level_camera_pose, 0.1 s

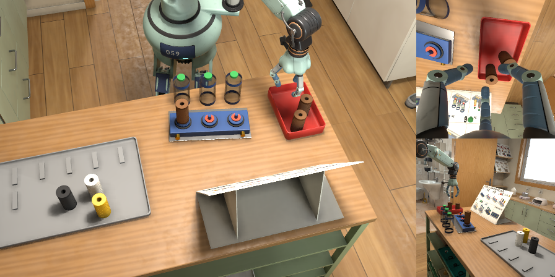R 278 1107 968, 0 100 -1, 98 -1 -17, 54, tips 0 -35 146, 30 17 146, -31 17 147. Base. Camera 1276, 1 83 56, 100 -1 0
R569777492500600499598499483054t500500500i500500500m500500500 B500500500

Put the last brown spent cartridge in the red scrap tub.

R554773490500600499597500477054
